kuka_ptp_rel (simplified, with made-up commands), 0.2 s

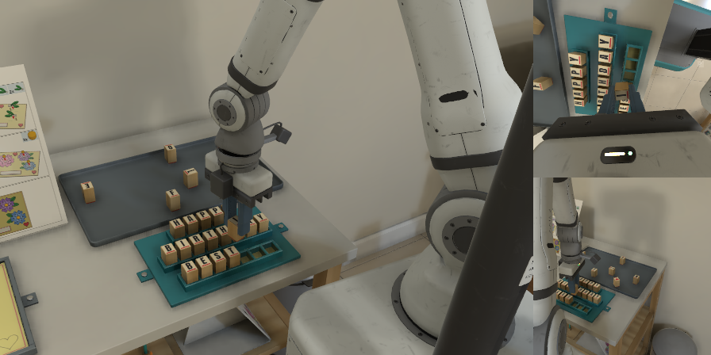R joints -32 20 135 0 24 103, 365 191 89, 0 0 -100, -95 -32 0, 23. Torso joints 482. Base. Camera -284 480 670, 73 -38 -57, -43 -90 5

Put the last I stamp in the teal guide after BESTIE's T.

PTP_REL {A1 -0.27, A2 1.26, A3 1.90, A4 -0.62, A5 -3.02, A6 9.34}
GRIP(13.8)
